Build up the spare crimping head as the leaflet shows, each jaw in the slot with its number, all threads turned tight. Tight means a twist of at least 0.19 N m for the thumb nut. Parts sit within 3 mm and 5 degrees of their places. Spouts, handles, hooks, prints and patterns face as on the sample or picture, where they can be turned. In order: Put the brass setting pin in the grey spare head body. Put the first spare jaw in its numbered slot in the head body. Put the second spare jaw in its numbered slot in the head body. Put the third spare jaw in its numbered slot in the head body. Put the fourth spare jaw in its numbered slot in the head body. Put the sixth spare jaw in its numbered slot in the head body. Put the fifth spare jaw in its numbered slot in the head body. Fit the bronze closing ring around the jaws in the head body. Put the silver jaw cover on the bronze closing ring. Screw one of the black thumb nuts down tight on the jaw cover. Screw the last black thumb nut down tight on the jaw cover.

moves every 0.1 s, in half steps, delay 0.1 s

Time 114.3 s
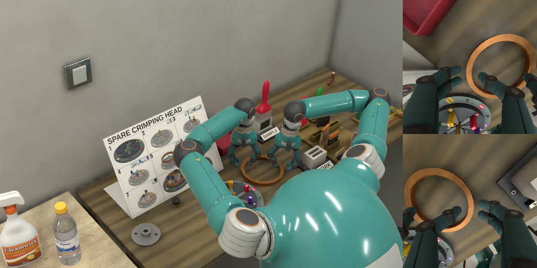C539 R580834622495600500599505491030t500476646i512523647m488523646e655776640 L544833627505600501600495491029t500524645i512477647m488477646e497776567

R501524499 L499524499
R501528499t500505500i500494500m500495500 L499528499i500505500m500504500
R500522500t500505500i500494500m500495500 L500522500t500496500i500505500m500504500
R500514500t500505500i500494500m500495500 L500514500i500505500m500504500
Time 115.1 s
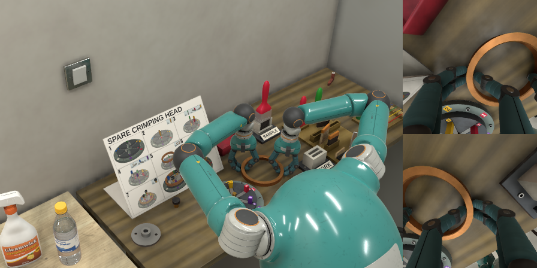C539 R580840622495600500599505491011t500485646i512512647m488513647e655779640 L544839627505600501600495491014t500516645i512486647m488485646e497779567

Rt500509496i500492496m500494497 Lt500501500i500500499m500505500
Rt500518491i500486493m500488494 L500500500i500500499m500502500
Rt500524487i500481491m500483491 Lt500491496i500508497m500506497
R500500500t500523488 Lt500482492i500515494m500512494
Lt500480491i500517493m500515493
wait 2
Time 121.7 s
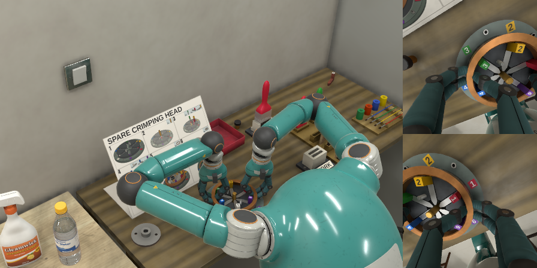C539 R553834586496600500598504517006t500488645i512510646m488510646e604784642 L517832582505600503598495518006t500512645i512490646m488489647e460775529

Rt500499500i500501500m500501500 Lt500501500i500499500m500499500
Rt500498500i500502500m500502500 Lt500502500i500498500m500498500
Rt500497500i500503500m500503500 Lt500503500i500497500m500497500
R501500499t500496500i500504500m500504500 L500498500t500504500i500497500m500496500
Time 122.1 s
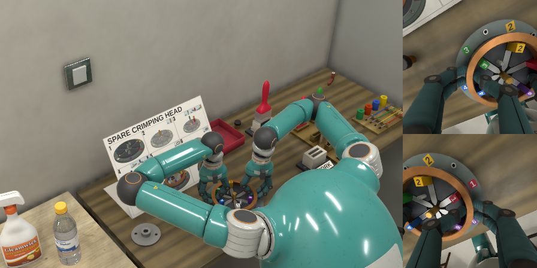C539 R553834586495600500598505517009t500486645i512512647m488512646e605784642 L517832582505600503598495518009t500514645i512488647m488487647e460775529

R501488499t500490500i500510500m500510500 L500486500t500511500i500488500m500488500
R501474501t500492500 L499472499t500518500i500482500m500482500
R503458508 L487462493500494500500t500514500
R504446516501504501500 L476456487501488501500
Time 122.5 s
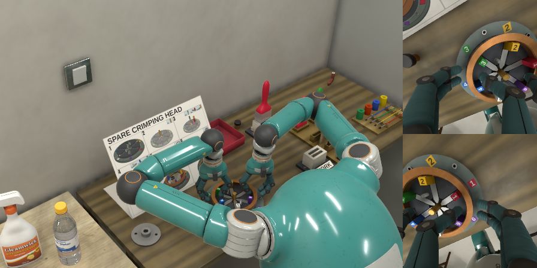C539 R553830587495600500598505517027t500477645i512521647m488521646e605783642 L516828581505600503598495518037t500528645i512474647m488474647e460773529

R509444531506514506500 L470466482503480503500
R513444544509524508500 L466480477503470503500
R519444555509530511500 L457486475504464504500
R519444564509532514500 L452486469504462504500
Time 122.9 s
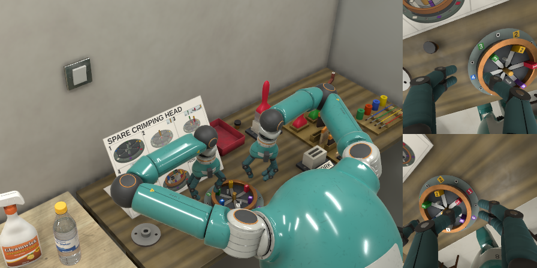C539 R555819593492600504599508508030t500476645i512523647m488523646e610775643 L510822578503600506594495533047t500533645i512468647m488468647e457769522

R520450565507532513500 L450488468504462504500
R520456565507530513500 L449490469504464504500
R519464564507530513500 L449492469506464503500
R514474557507528513500 L450494470507462501500e493484431
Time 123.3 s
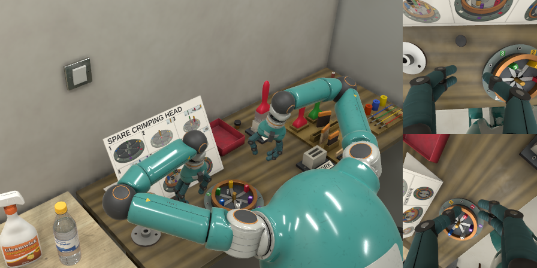C539 R558808607483598512597519485030t500476645i512523647m488523646e626768644 L500820571498600509582496558048t500533645i512468647m488468647e454766508

R511482542506522511500 L449498469503462500500e496484434
R509490528504518510500 L449500469501464499500
R506494523 L449504469499464496500
R504498518501504501500 L449506469496462496500
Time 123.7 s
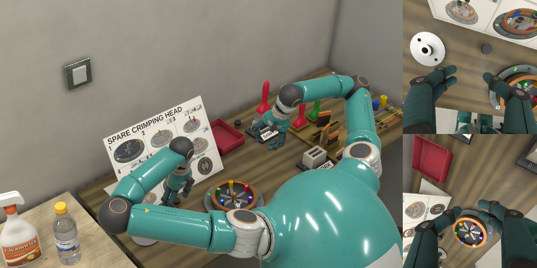C539 R561804618477595520590528468030t500476645i512523647m488523646e636766644 L487819563495599512559494580048t500533645i512468647m488468647e453763493

R503500511 L449508472494462494500
L448512470494464494500
L448514470494464494500
L450514470494464497500
